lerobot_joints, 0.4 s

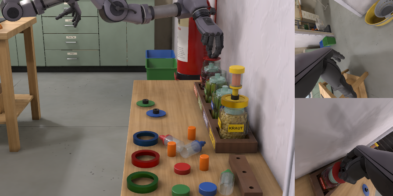R joints 29 12 64 -28 -90 81, 545 -489 160, -3 -3 -100, 3 -100 3, 13, tips 15 33 124, 22 60 124, 5 61 125, -12 43 56, -28 40 50. L joints -16 15 124 -20 -101 -1, 274 436 180, -48 48 -73, -87 -29 39, 96, tips 15 12 123, 26 -105 124, 5 -106 125, -16 -106 122, -40 -102 103. Torso joints 738. Base. Camera -376 -1706 507, 44 84 -33, 88 -47 0
{"right_j1.pos": 29.3, "right_j2.pos": 12.2, "right_j3.pos": 64.1, "right_j4.pos": -28.0, "right_j5.pos": -89.9, "right_j6.pos": 80.9, "right_grip.pos": 13, "right_thumb_x.pos": 14.9, "right_thumb_y.pos": 32.8, "right_thumb_z.pos": 124.1, "right_index_x.pos": 21.6, "right_index_y.pos": 60.1, "right_index_z.pos": 124.5, "right_middle_x.pos": 5.0, "right_middle_y.pos": 61.2, "right_middle_z.pos": 125.1, "right_ring_x.pos": -11.8, "right_ring_y.pos": 42.9, "right_ring_z.pos": 55.5, "right_little_x.pos": -27.7, "right_little_y.pos": 40.1, "right_little_z.pos": 50.3, "left_j1.pos": -15.9, "left_j2.pos": 15.2, "left_j3.pos": 124.4, "left_j4.pos": -20.2, "left_j5.pos": -101.3, "left_j6.pos": -1.1, "left_grip.pos": 100, "left_thumb_x.pos": 15.0, "left_thumb_y.pos": 12.0, "left_thumb_z.pos": 123.1, "left_index_x.pos": 25.9, "left_index_y.pos": -105.4, "left_index_z.pos": 124.4, "left_middle_x.pos": 5.0, "left_middle_y.pos": -106.2, "left_middle_z.pos": 125.3, "left_ring_x.pos": -16.1, "left_ring_y.pos": -106.4, "left_ring_z.pos": 121.7, "left_little_x.pos": -39.7, "left_little_y.pos": -102.0, "left_little_z.pos": 103.2, "t1.pos": 738.2, "forward.pos": 0.0, "left.pos": 0.0, "turn_left.pos": 0.0}

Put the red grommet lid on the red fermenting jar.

{"right_j1.pos": 29.7, "right_j2.pos": 11.6, "right_j3.pos": 61.3, "right_j4.pos": -29.4, "right_j5.pos": -88.5, "right_j6.pos": 81.6, "right_grip.pos": 0, "right_thumb_x.pos": 16.4, "right_thumb_y.pos": 50.1, "right_thumb_z.pos": 118.1, "right_index_x.pos": 21.2, "right_index_y.pos": 53.8, "right_index_z.pos": 122.4, "right_middle_x.pos": 5.0, "right_middle_y.pos": 50.8, "right_middle_z.pos": 120.3, "right_ring_x.pos": -11.6, "right_ring_y.pos": 42.5, "right_ring_z.pos": 55.8, "right_little_x.pos": -27.5, "right_little_y.pos": 39.9, "right_little_z.pos": 50.6, "left_j1.pos": -15.9, "left_j2.pos": 15.2, "left_j3.pos": 124.5, "left_j4.pos": -20.1, "left_j5.pos": -101.3, "left_j6.pos": -1.0, "left_grip.pos": 100, "left_thumb_x.pos": 15.0, "left_thumb_y.pos": 12.0, "left_thumb_z.pos": 123.1, "left_index_x.pos": 25.9, "left_index_y.pos": -105.4, "left_index_z.pos": 124.4, "left_middle_x.pos": 5.0, "left_middle_y.pos": -106.2, "left_middle_z.pos": 125.3, "left_ring_x.pos": -16.1, "left_ring_y.pos": -106.4, "left_ring_z.pos": 121.7, "left_little_x.pos": -39.7, "left_little_y.pos": -102.0, "left_little_z.pos": 103.2, "t1.pos": 738.2, "forward.pos": -0.1, "left.pos": -0.1, "turn_left.pos": 0.0}
